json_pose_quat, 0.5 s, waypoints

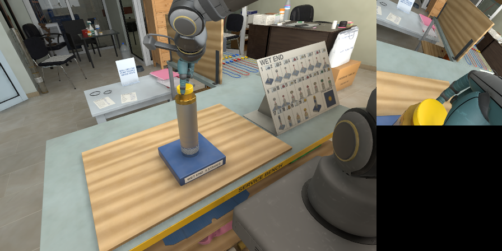R 444 133 1062, 11 13 -99, 76 -65 0, 25, tips 13 14 105, 13 66 105, 5 37 53. Base. Camera -7 364 1273, 74 -38 -56, -50 -86 -7
{"arm": {"position": [0.444, 0.133, 1.062], "rotation": [0.037, -0.904, -0.419, -0.077], "gripper": 0.025, "thumb": [0.013, 0.014, 0.105], "index": [0.013, 0.066, 0.105], "middle": [0.005, 0.037, 0.053]}, "base": [0.000, 0.000, 0.000]}

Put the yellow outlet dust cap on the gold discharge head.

{"arm": {"position": [0.444, 0.132, 1.061], "gripper": 0.026, "thumb": [0.013, 0.013, 0.105], "index": [0.012, 0.067, 0.105], "middle": [0.006, 0.037, 0.053]}}
